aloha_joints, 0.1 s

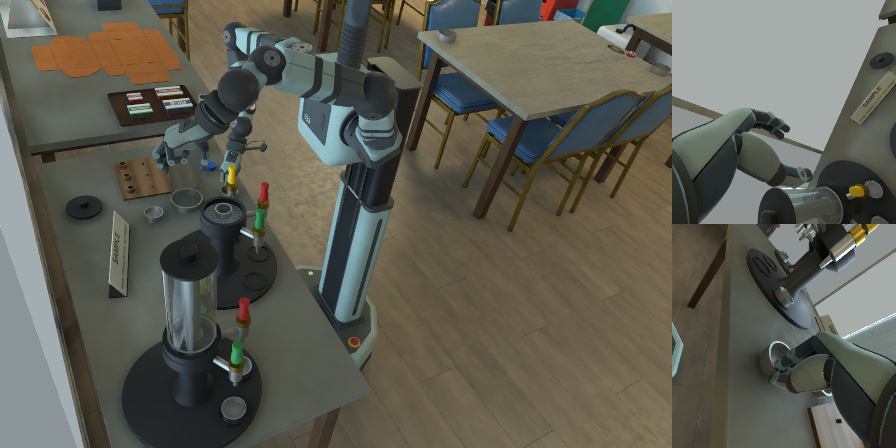R joints 84 72 15 122 -30 6 -131, 270 -236 765, 11 13 -99, 63 76 17, 0, tips 12 32 105, 19 43 106, 5 45 106, -8 34 54. L joints 153 30 36 69 50 -46 -63, 571 274 1287, -1 0 -100, -93 37 1, 55, tips 13 -5 104, 20 -73 105, 6 -73 106, -8 -34 55. Torso joints 772. Base. Camera 808 1108 1939, -45 -60 -66, -87 47 16
[2.669, 0.518, 0.630, 1.199, 0.879, -0.808, -1.107, 0.68, 0.013, -0.005, 0.104, 0.020, -0.073, 0.105, 0.006, -0.073, 0.106, -0.008, -0.034, 0.055, 1.470, 1.255, 0.259, 2.132, -0.522, 0.113, -2.288, 0.00, 0.012, 0.032, 0.105, 0.019, 0.043, 0.106, 0.005, 0.045, 0.106, -0.008, 0.034, 0.054, 0.772, 0.000, 0.000, 0.000]

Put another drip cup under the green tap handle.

[2.670, 0.519, 0.630, 1.201, 0.879, -0.807, -1.107, 0.69, 0.013, -0.005, 0.104, 0.020, -0.073, 0.105, 0.006, -0.073, 0.106, -0.008, -0.034, 0.055, 1.602, 1.354, 0.203, 2.178, -0.440, 0.114, -2.283, 0.00, 0.016, 0.055, 0.094, 0.018, 0.035, 0.101, 0.004, 0.033, 0.099, -0.008, 0.034, 0.052, 0.772, 0.000, 0.000, 0.000]
